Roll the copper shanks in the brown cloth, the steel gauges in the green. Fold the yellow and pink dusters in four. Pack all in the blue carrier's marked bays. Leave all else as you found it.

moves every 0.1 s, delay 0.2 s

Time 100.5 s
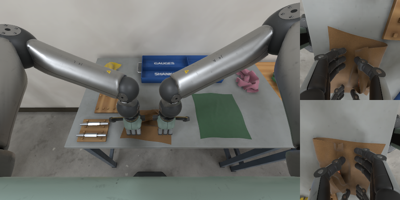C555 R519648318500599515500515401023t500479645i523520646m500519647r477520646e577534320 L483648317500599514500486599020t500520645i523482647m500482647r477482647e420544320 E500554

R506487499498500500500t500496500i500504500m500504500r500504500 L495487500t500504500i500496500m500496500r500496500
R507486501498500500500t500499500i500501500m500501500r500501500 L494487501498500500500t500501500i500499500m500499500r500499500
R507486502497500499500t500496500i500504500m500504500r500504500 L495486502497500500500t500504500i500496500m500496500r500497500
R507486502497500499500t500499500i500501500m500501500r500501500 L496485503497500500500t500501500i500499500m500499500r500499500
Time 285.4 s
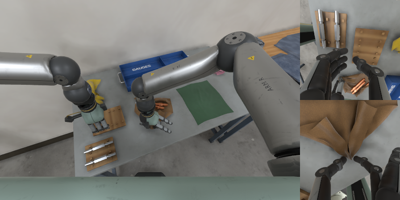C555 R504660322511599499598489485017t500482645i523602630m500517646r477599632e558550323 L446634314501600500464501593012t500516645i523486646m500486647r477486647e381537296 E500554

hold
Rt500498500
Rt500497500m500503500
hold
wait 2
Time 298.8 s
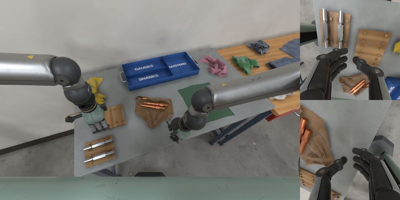C555 R532654312485597519560524424014t500484645i523515647m500515646r477515646e610552309 L447635314501600500464501593012t500516645i523486646m500486647r477486647e383537296 E500554

B497440559
B497441559
B498446554
B498456544
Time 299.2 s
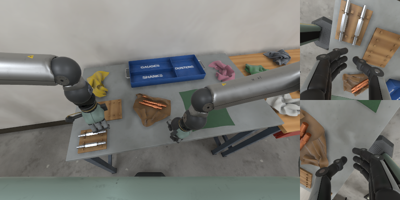C555 R531654313485597519560525424014t500484645i523515647m500515646r477515646e607552310 L446634314500600500464500593012t500516645i523486646m500486647r477486647e380537297 E500554

B498466534
B498479521
hold
hold
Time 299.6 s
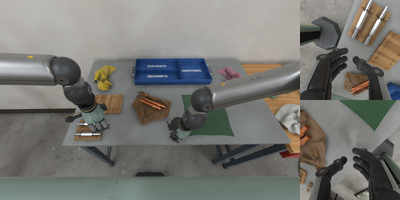C555 R530654313485597519560525424014t500484645i523515647m500515646r477515646e606552310 L446634314500600500464500593012t500516645i523486646m500486647r477486647e379537296 E500554

hold
hold
hold
hold
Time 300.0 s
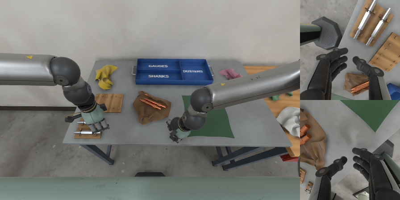C555 R531654313485597519560524424014t500484645i523515647m500515646r477515646e608552310 L446635314501600500464501593012t500516645i523486646m500486647r477486647e381537296 E500554

hold
hold
hold
R498499501499502500500
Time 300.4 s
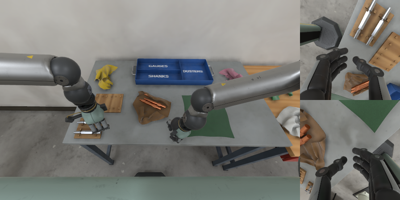C555 R531654313485597519560525424014t500484645i523515647m500515646r477515646e607552310 L446635314500600500464500593012t500516645i523486646m500486647r477486647e380537296 E500554

R496498503498504499500
R492497506497507498500
R489497509496509498500
R486496512495512497500
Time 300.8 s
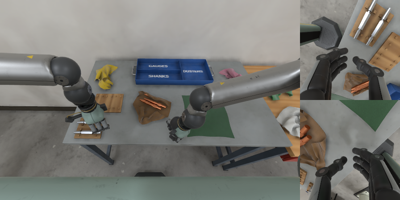C555 R530654313486597518558523422014t500484645i523515647m500515646r477515646e606552311 L446635314500600500464500593012t500516645i523486646m500486647r477486647e381537296 E500554

R484496515494514497500
R483496516493515497500
R482496516493515497500
R482496516494515497500
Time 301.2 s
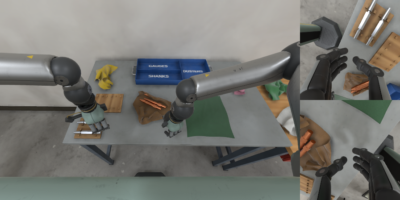C555 R525652319492599512544515411014t500484645i523515647m500515646r477515646e596550316 L446635314500600500464500593012t500516645i523486646m500486647r477486647e381537296 E500554

R482497517494515497500
R484498516494514498500
R485499516494514499500e479500506
R485500517494514499500e477496506
